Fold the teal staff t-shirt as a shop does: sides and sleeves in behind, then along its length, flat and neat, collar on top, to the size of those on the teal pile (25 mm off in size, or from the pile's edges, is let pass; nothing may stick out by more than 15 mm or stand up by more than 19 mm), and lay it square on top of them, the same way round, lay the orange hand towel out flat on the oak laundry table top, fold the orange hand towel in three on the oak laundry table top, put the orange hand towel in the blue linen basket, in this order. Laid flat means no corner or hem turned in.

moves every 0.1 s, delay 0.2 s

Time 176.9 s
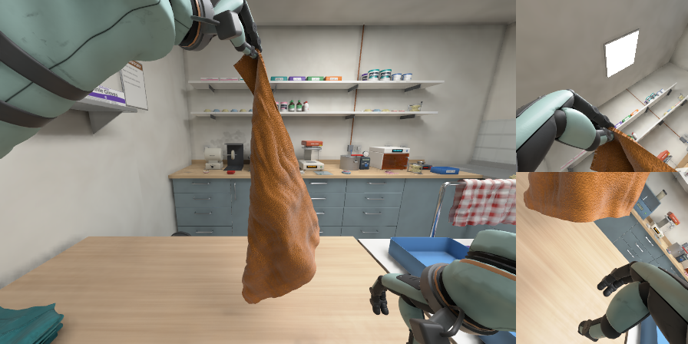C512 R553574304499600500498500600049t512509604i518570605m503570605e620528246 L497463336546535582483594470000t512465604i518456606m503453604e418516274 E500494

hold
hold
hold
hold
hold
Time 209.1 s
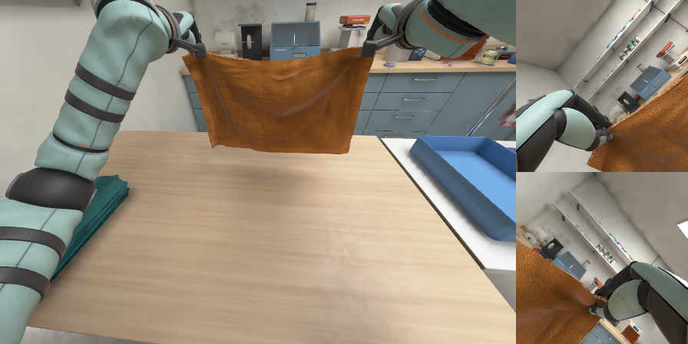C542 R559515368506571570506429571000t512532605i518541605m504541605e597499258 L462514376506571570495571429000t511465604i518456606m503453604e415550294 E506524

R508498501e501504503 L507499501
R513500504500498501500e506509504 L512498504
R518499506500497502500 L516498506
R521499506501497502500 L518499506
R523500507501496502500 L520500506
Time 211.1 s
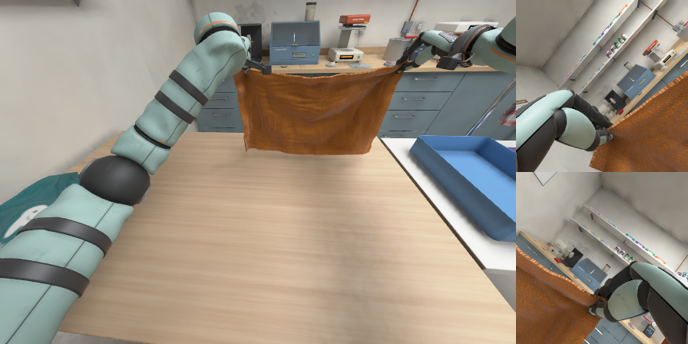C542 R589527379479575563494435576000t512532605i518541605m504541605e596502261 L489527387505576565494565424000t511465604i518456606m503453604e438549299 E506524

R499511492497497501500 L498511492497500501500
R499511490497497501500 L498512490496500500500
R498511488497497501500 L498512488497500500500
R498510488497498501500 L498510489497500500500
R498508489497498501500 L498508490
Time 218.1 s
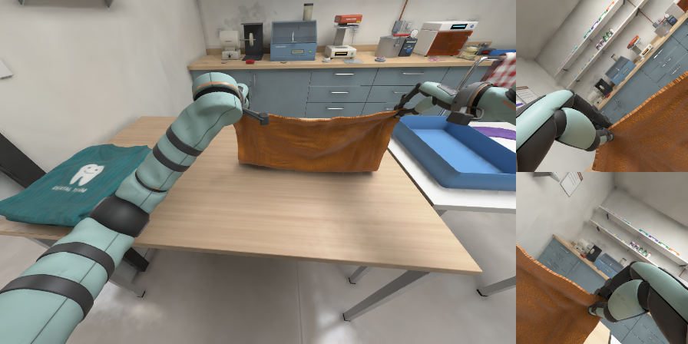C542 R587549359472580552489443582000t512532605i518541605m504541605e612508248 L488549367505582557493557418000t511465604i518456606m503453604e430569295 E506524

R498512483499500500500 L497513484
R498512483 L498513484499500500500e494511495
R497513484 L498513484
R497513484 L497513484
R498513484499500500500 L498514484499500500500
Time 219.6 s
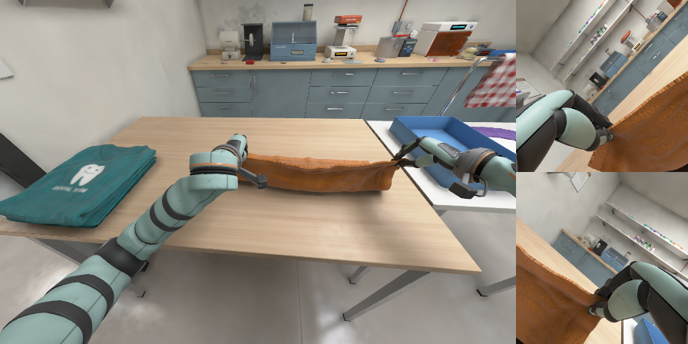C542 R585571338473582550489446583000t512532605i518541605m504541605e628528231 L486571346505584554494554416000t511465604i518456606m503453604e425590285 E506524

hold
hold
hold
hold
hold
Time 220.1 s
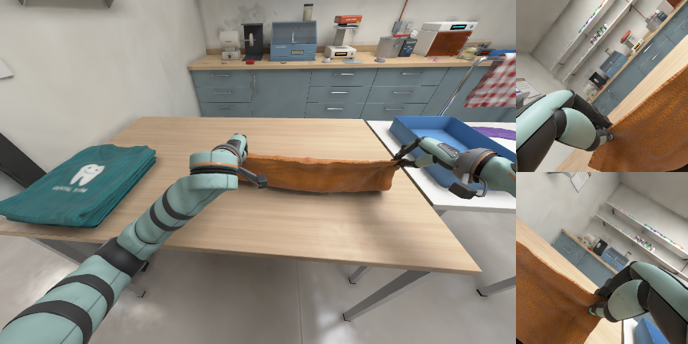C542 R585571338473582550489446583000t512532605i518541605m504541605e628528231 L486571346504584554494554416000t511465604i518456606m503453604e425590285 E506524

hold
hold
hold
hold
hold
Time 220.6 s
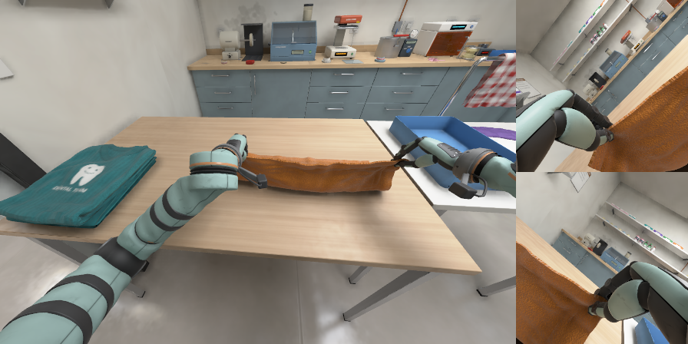C542 R585571338473582550489446583000t512532605i518541605m504541605e628528231 L486571346504584554494554416000t511465604i518456606m503453604e425590285 E506524

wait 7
R499501497 L499501497
R498504495 L498504494
R498507492e503509498 L498507491
R498509489499500500500e503510496 L498510489499501500500e494505495
R498511487e503509496 L498512488e493506494
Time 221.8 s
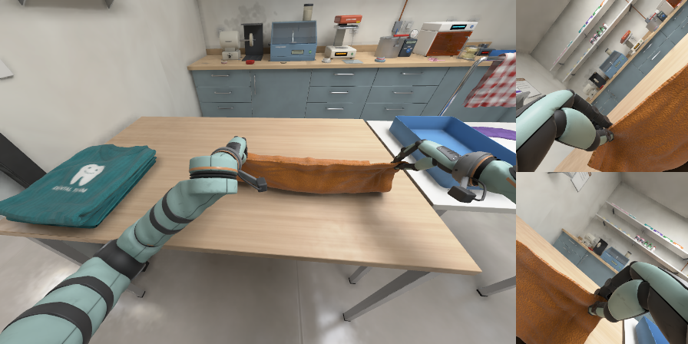C542 R585572336473582550489446583000t512532605i518541605m504541605e628529230 L486573344504584554494554416000t511465604i518456606m503453604e424591284 E506524

R497512487e503509495 L498513487499500500500e495509492
R497513487499500500500e504513495 L498512487
R498513487e504515494 L498512487
R499513486e504516493 L498512487499500501500
R498513486499500500500e504517492 L498512487
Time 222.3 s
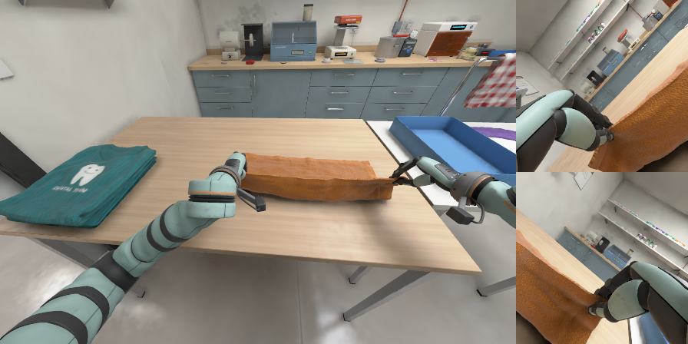C541 R585580330473583548489448585000t512532605i518541605m504541605e630534226 L485580338505585553493553415000t511465604i518456606m503453604e421596280 E506524

R498512486e504517491 L498512486499500500500
R498513486e503518492 L498513486
R498513485e504519491 L498512487499500500500
R498513485499500500500e504519490 L497512487
R498512485e502517491 L498511487499500500500
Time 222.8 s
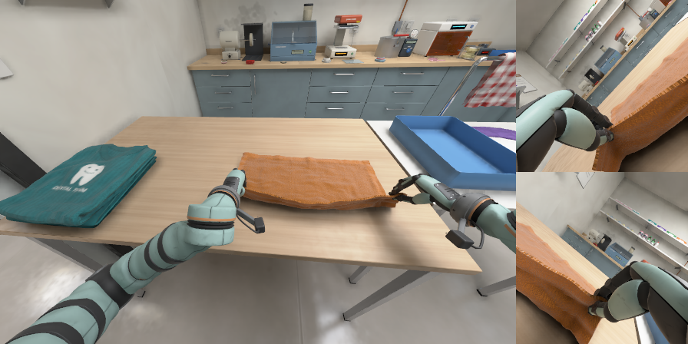C542 R584588323473584547489448585000t512532605i518541605m504541605e633542221 L485587330504586551493552415000t511465604i518456606m503453604e419601275 E506524

R498511485e501516489 L498511486
R499511486499500500500e501517490 L498512486499500500500
R499510487e501513490 L498510488
R498507489e500511493 L498507491
R498504493e500508496 L498505493
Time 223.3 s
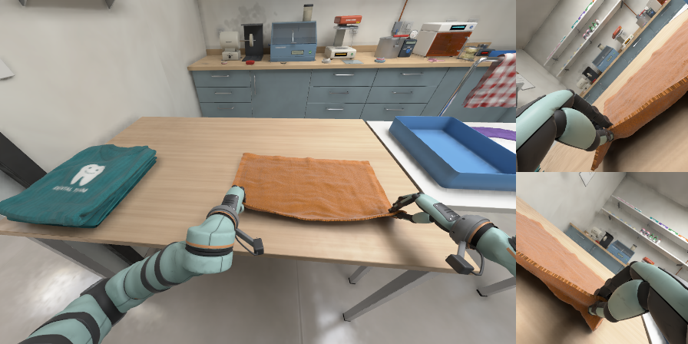C541 R584595316473585546489450586000t512532605i518541605m504541605e634552214 L484595324504586550492550414000t511465604i518456606m503453604e417606269 E506524

R499501496e500503499
Re500501501
hold
hold
R499498498500500499500 L499499499
hold
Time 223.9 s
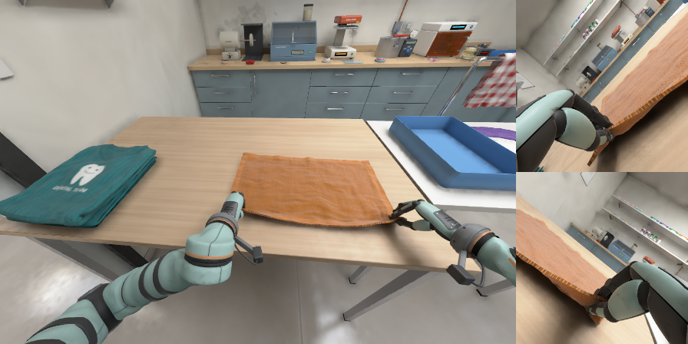C541 R583598313473585546489450586000t512532605i518541605m504541605e634555211 L484597321504587550492550414000t511465604i518456606m503453604e416607267 E506524

L499499499
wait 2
Rt504532483i497480489 Lt505473485i497523488m501506497
Rt503521490i498490495m499497497 Lt504483492i498514494m501500499
Rt501499498i500510501m499513501 Lt502505499i500492500m500490501
Rt501482500i500522501m499525502 Lt501520501i499482500m500486501
R500498499t502479500i501521500m501522500 Lt501524501i500478499m500484501
Ri500519499m501515499 Li498482499
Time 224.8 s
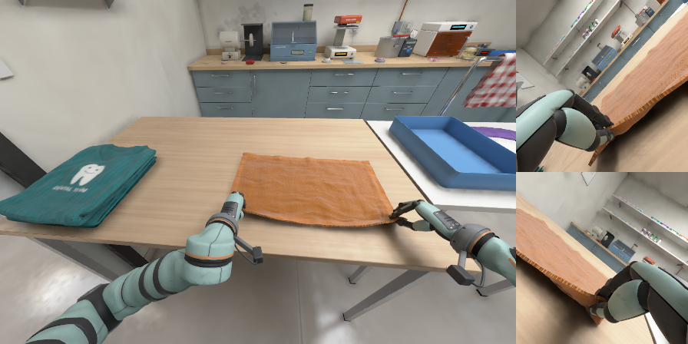C541 R583597313473585546489450586000t511532604i517543605m503544605e634555211 L484597321504587550492550414000t512465603i520456606m503450604e416607267 E506524

Rt500491499i500509499m500505498 Lt500509500i499492499
Rt500498500i500503500
hold
hold
hold
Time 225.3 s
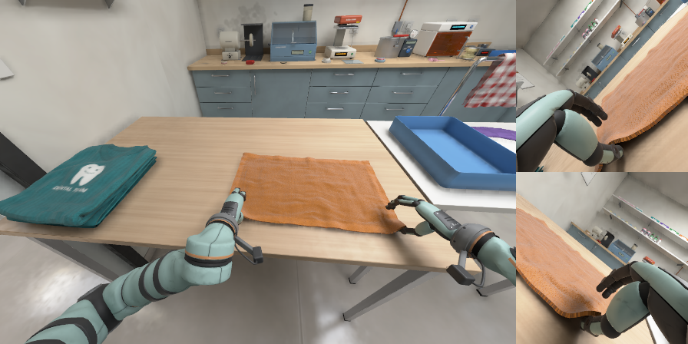C541 R583597313473585546489450586040t513513604i518566605m503566605e634554211 L484597321504587550492550414040t512487604i517434605m503434605e416607267 E506524

Lt500499500
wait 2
L499499499
R499498496 L499499497
R498498493499500500500e500501497 L499498494
R498498491498500500500e500500496 L498498490499501500500
R499497489498500500500e500496495 L498498488
R499497487497500500500e500493494 L498497487498501500500
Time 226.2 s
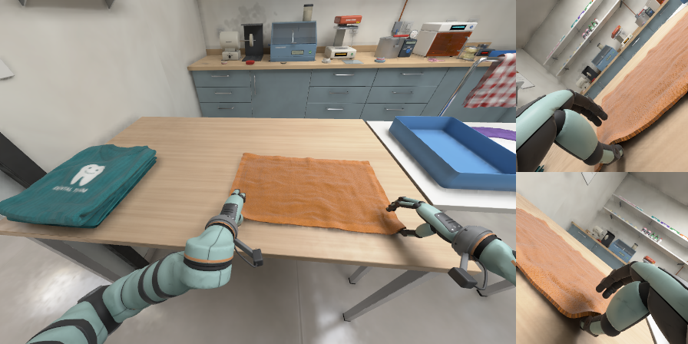C541 R583598312473585545489451587040t513513605i518565605m503566605e634555210 L484598320504587550492550414040t513487604i517434605m503434605e416608266 E506524

R498495486497500500500e500490494 L498496487498501500500
R499494488496501499500e500487496 L499496489498502500500
R498493490495502499500e499485500 L500495491498504500500e501501500
R498489492493504499500e499481503 L499490494498506501500e502501505
R498485494490505498500e498479506 L500486496497508501500e503499508
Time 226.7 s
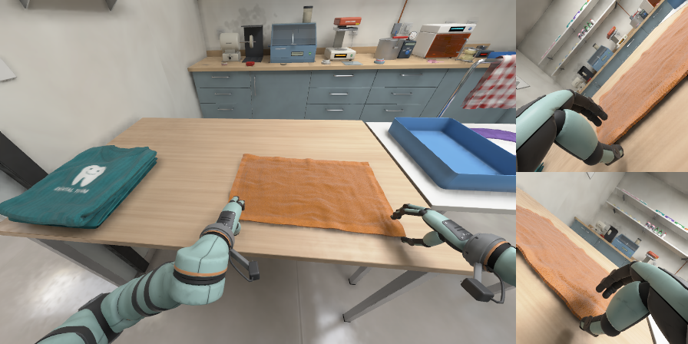C541 R583597306475588540490457590040t513513605i518565605m503566605e634551207 L484597314506588546489547412040t513487604i517434605m503434605e417611264 E506524

R498480495490506497500 L501480497497508500500e504494510
R498479495491506497500 L501480497497508500500e506493511
R498479497491506498500 L501480497497509501500e505492512
R499481499492506498500 L502480499498509501500e504490512
R499482500494506497500 L502481501498508501500e502489513
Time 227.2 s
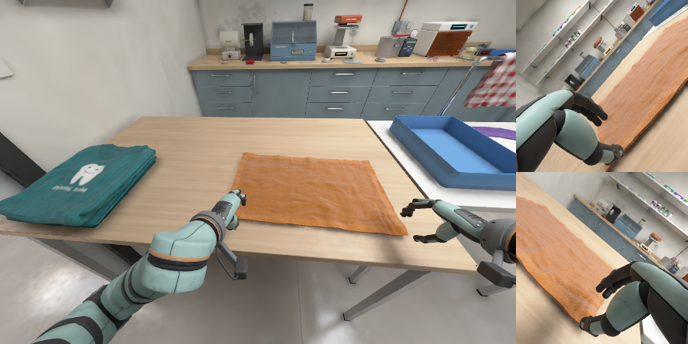C542 R583588302482595526498474596040t513513605i518565605m503566605e633540208 L484588311511591540475542412040t513487604i517434605m503434605e419608267 E506524

R499483500495505497500 L502481502498508500500
R499483500495505497500 L502481503499509500500
R499482501495505497500 L503481503499509500500
R499482502495505497500 L503480505499508500500
R499483503496506497500 L503480506499508501500
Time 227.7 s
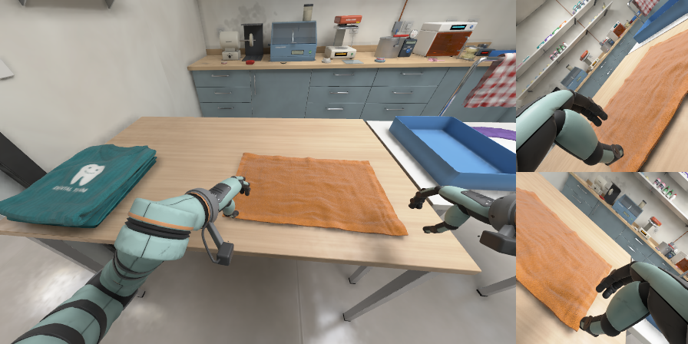C541 R583579303489598516508485599040t513513605i518565605m503566605e631532213 L486578313516592534460538417040t513487604i517434605m503434605e420602274 E506524

R499483504495506497500 L503480507499509501500
R499483505495505497500 L504480508499509500500
R499484505495505497500 L505479509499509500500
R500484506495505497500 L505479509500508500500
R500485506496505498500 L504482509500507500500
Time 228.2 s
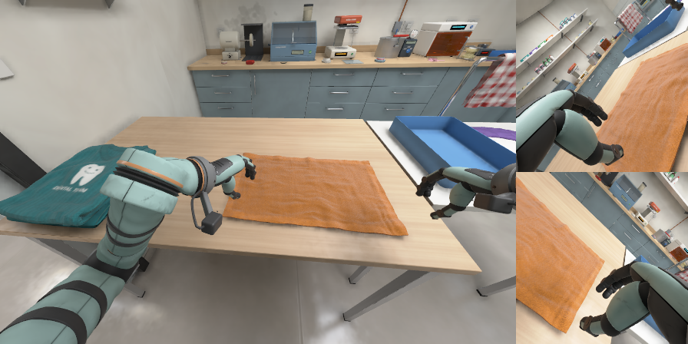C541 R583571305495600507517494598040t513513605i518565605m503566605e627522219 L489568317520594529446535424040t513487604i517434605m503434605e420593282 E506524

R500488505497504498500 L503485508499506500500e508492507
R500490504498503498500 L502488506499505500500
R499493503499502499500 L502491504500503500500
R499495501
hold
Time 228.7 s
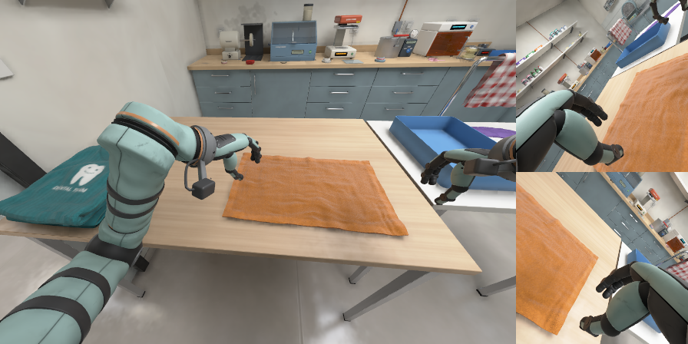C542 R583564308499600500525500597040t513513605i518565605m503566605e621513224 L491560322523594525437534430040t513487604i517434605m503434605e423586287 E506524

hold
L499498499
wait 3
R502498498500501500500
R505497497500504501500
R509497496500506503500
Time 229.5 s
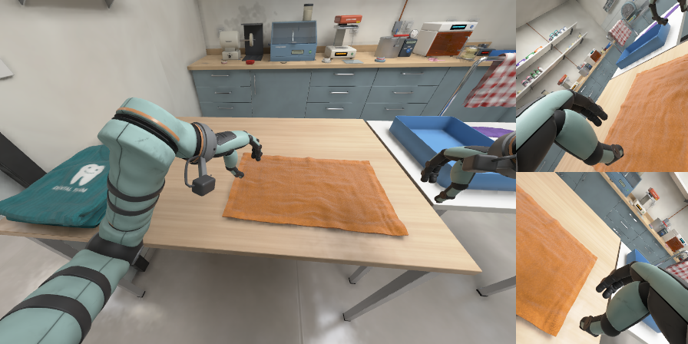C542 R583564308499600500525500597040t513513605i518565605m503566605e621513224 L492559322523594525437534430040t513487604i517434605m503434605e424585288 E506524

R513496496501508504500
R516496495501511506500e504504492
R517498493501513508500e505506491
R516499492500514509500e507510491
R515502492500514510500e507512493
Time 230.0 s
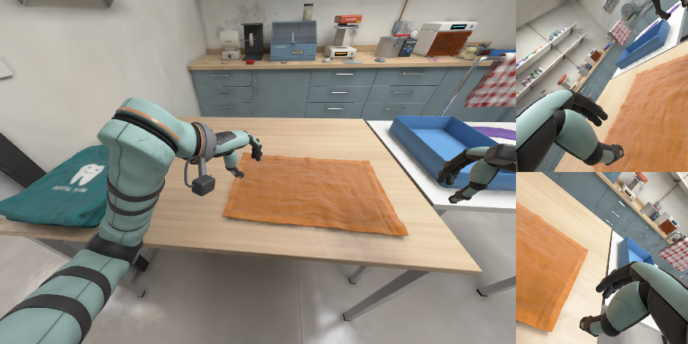C542 R590563307491600502540502592040t513513605i518565605m503566605e623516221 L492559322523594525437534430040t513487604i517434605m503434605e424585288 E506524

R513505493499515512500
R509507494498515514500
R503511496497514515500e508520502
R495514498496513516500e507523508
R486514501495511516500e506524513
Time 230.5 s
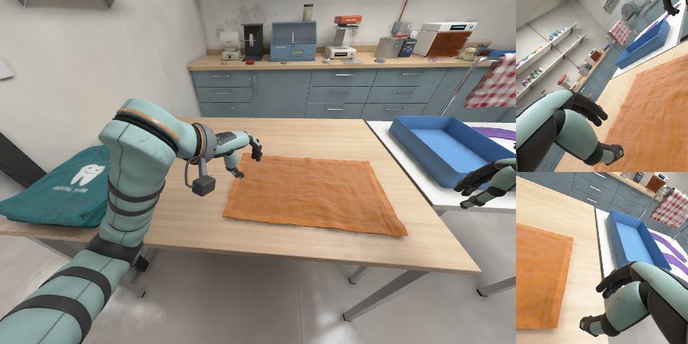C541 R596567304468595505562517576040t513513605i518565605m503566605e629526217 L492559322523594525437534430040t513487604i517434605m503434605e424585288 E506524

R477515502493509516500e504526521
R468514504492507514500e501526530
R460513505491505512500e497523536
R454510505490502510500e493516540
R450506504489501507500e487509546
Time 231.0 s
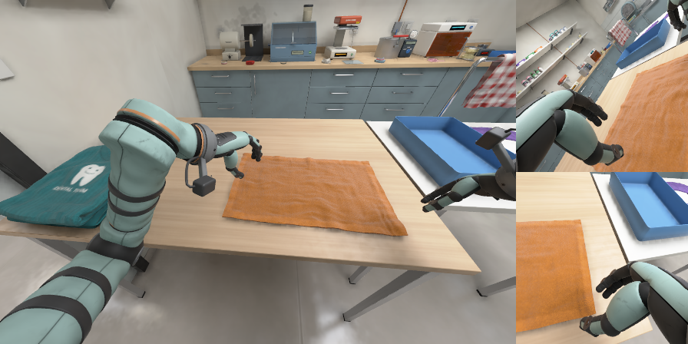C541 R583576307443582502566545560040t513513605i518565605m503566605e631540226 L492560322523594525437534430040t513487604i517434605m503434605e424585288 E506524

R448503502489500502500e483502548
R449500499490499498500e478491547
R453497496491498495500e474483544
R458495493493499491500e471477540
R465495492495500487500e470474535
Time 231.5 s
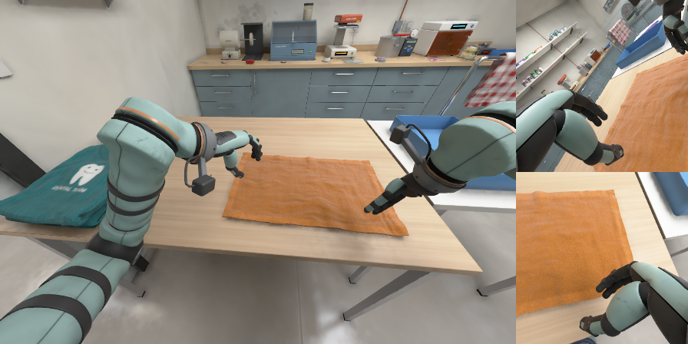C542 R556578307439578486564560548040t513513605i518565605m503566605e624541249 L492559322523594525437534430040t513487604i517434605m503434605e424585288 E506524

R473493492496501485500e467469530
R480492492498503484500e467464523
R487490493501504483500e467462515
R493488494503505482500e468465511
R498487495504506483500e470467506
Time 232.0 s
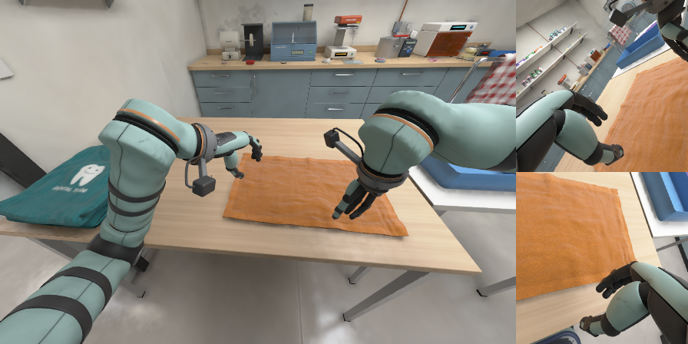C542 R541577303461590481580543542040t513513605i518565605m503566605e607525266 L492560322523594525437534430040t513487604i517434605m503434605e424585287 E506524

R501487496505506484500e472469502
R504486497506506485500e475472499
R505487498506506488500e479477497
R505488499505506490500e482480496
R505489499505505492500
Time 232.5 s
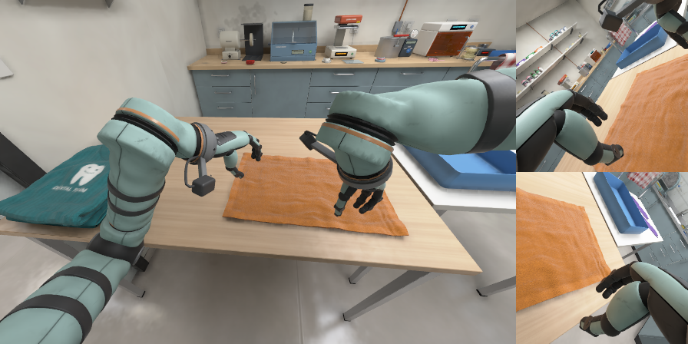C542 R542570301489599493593513534040t513513605i518565605m503566605e592506268 L492559322523594525437534430040t513487604i517434605m503434605e424585288 E506524

R504492498504503494500
R502495499
hold
hold
hold
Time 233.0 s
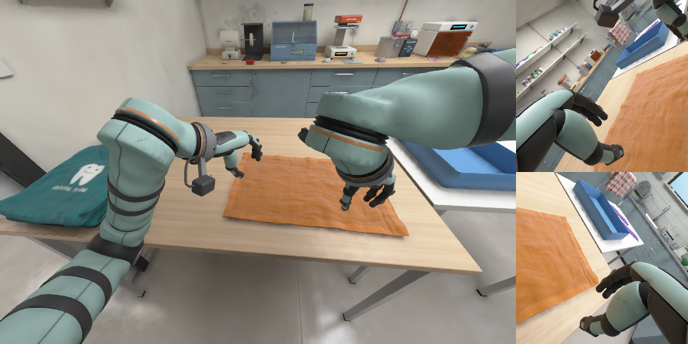C542 R545566302500600500596500529040t513513605i518565605m503566605e586499266 L492559322523594525437534430040t513487604i517434605m503434605e424585288 E506524

R500499498
L501498499500501500500
L507499503499503502500
L513501508498505503500
L521503514498508504500
L527503518497510506500
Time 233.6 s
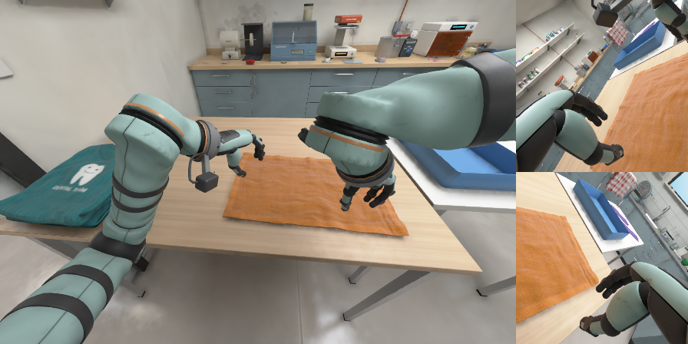C542 R545566301500600500596500529040t513513605i518565605m503566605e586499266 L494560323522595523434532432040t513487604i517434605m503434605e425584288 E506524

L529503519497511506500
L530503519497512506500e531489507
L530503519497512506500e533486506
L530503519497511506500e532482505
L529503519497511506500e532479505
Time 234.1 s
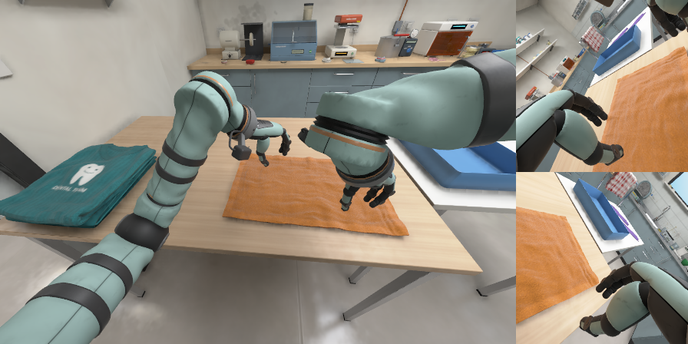C542 R544566301500600500596500529040t513513605i518565605m503566605e586499265 L508562334515598512418519446040t513487604i517434605m503434605e438579293 E506524

L529504519497511506500
L530504520497511506500
L529503518497511506500
L523502514498509505500e525463500
L515500510499506503500e518469499
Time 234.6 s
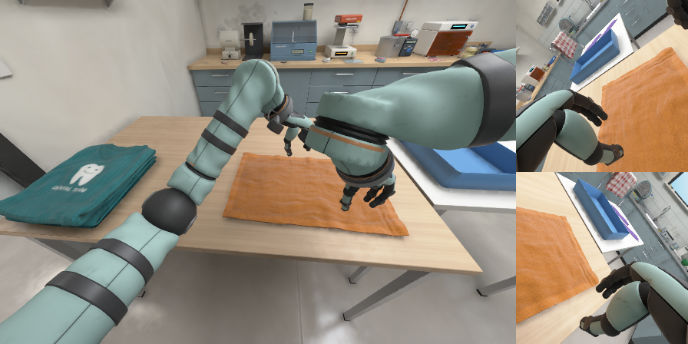C542 R544566301500600500596500529040t513513605i518565605m503566605e586499265 L525566345504600502407504464040t513487604i517434605m503434605e456565295 E506524

L507499505500503501500e511483498
Le504495499
hold
hold
hold
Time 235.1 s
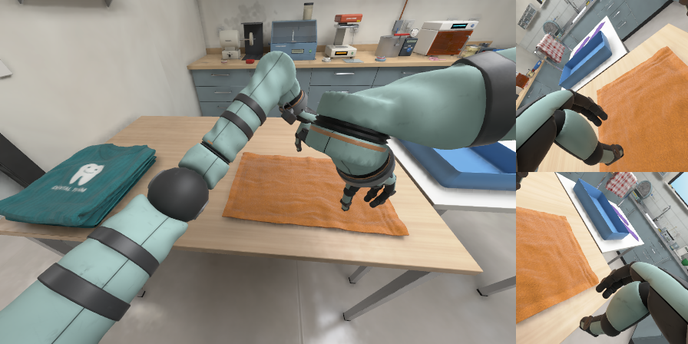C542 R544566301500600500596500529040t513513605i518565605m503566605e586499265 L531566349500600500404500472040t513487604i517434605m503434605e465553295 E506524

hold
L498498498
L498497498
hold
L499498498
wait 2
B503500498
B511500493
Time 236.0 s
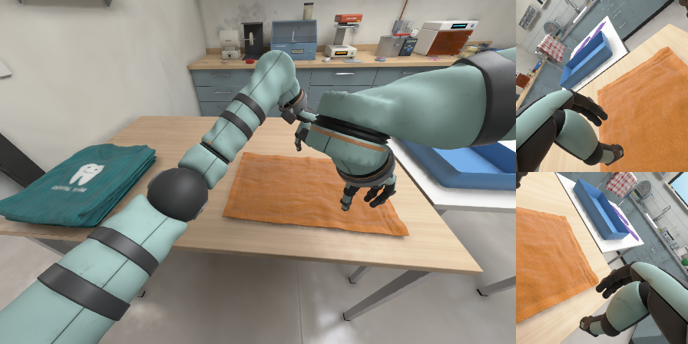C542 R544566301500600500596501529040t513513605i518565605m503566605e586499265 L531566349500600500404500472040t513487604i517434605m503434605e465553295 E506524

B523501487
B534501481
B542501476
B548501472
B551501470
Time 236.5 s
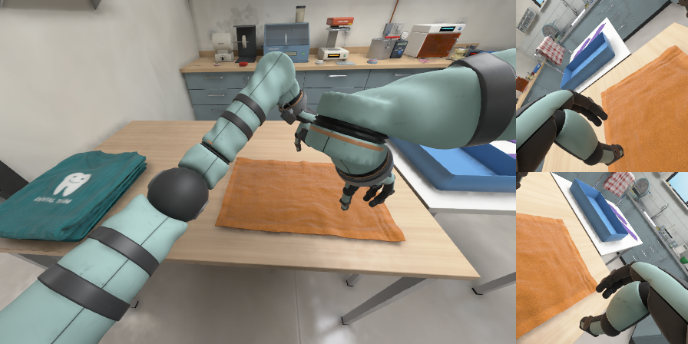C541 R545566302500600500596500529040t513513605i518565605m503566605e586499267 L531566350500600500404500472040t513487604i517434605m503434605e465553296 E506524

B550500470
B547500472
B541501476
B532501481
B522501488
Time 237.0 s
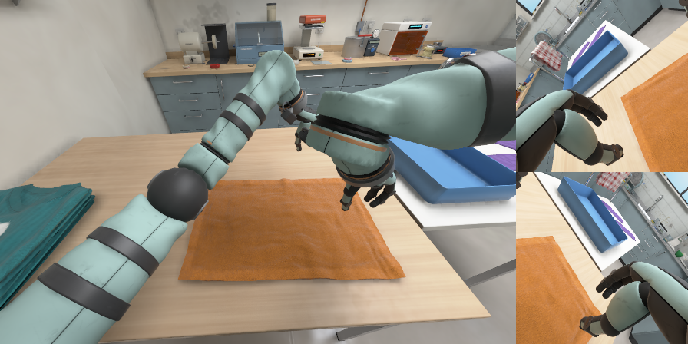C542 R544566301500600500596501529040t513513605i518565605m503566605e586499265 L531566349500600500404500472040t513487604i517434605m503434605e465553294 E506524

B510500495
hold
hold
hold
hold
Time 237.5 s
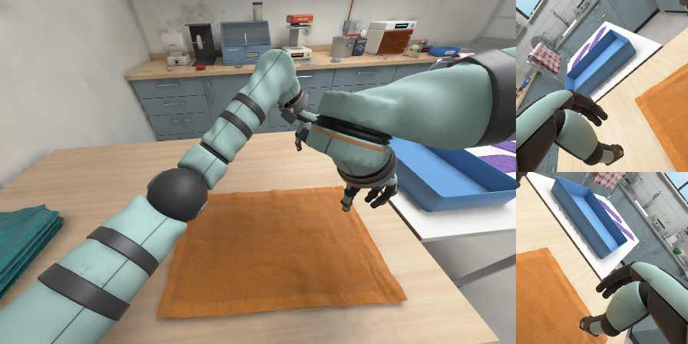C542 R544566300500600500596501529040t513513605i518565605m503566605e586498264 L531566348500600500404500472040t513487604i517434605m503434605e464553294 E506524

hold
hold
hold
hold
hold
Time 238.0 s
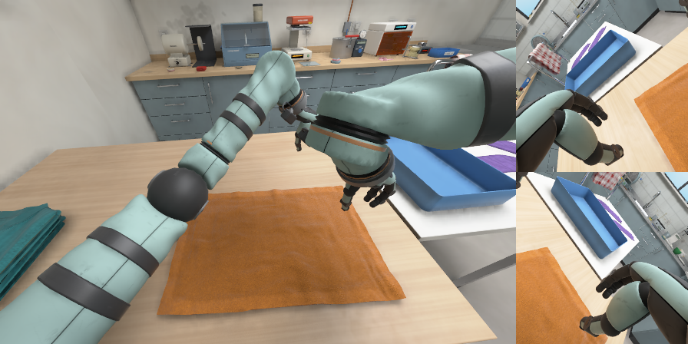C542 R544566301500600500596501529040t513513605i518565605m503566605e586499265 L531566349500600500404500472040t513487604i517434605m503434605e465553294 E506524

hold
E493514
E479540
E465567
E458579
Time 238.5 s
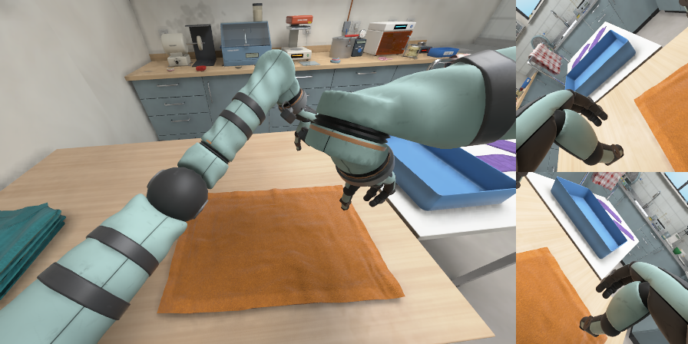C542 R544566302500600500596501529040t513513605i518565605m503566605e585499266 L530566349500600500404500471040t513487604i517434605m503434605e464553295 E505525

E464568
hold
hold
hold
hold
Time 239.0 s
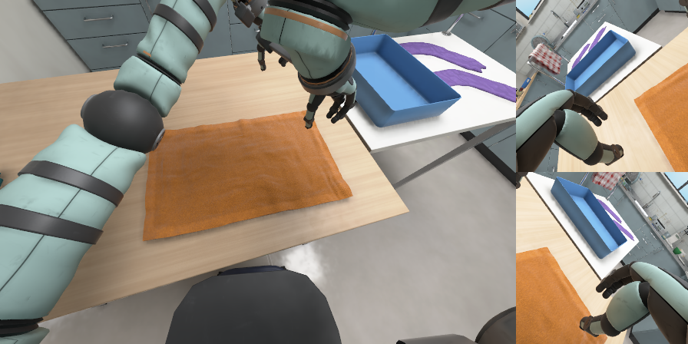C562 R530559313500600500589501545040t513513605i518565605m503566605e577492285 L508559358500600500411500455040t513487604i517434605m503434605e452546293 E495544

hold
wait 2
R502500496 L503499496
R505501493500501500500 L508500494500501500500
R509503490500503500500 L513502492500503500500
R511505487500503500500 L518504490500503500500
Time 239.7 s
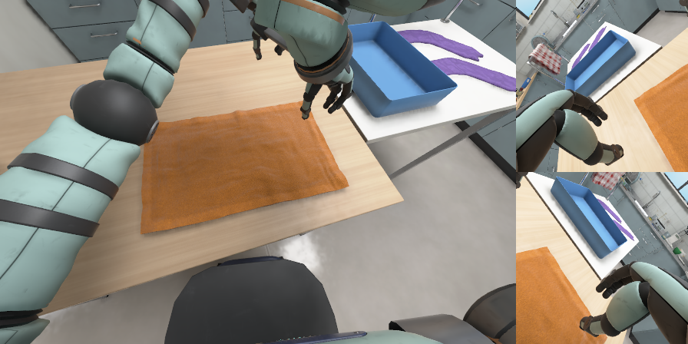C563 R530559313500600500589500546040t513513605i518565605m503566605e577492286 L507559358500600500411500454040t513487604i517434605m503434605e452546292 E494546

R513507486500503500500 L520506489500503500500
R514509485500504500500 L521507488500504500500
R513510485500505499500 L521509488500504500500
R512510486500505499500 L519510489500504500500
R510510487500504500500 L517510491501504499500
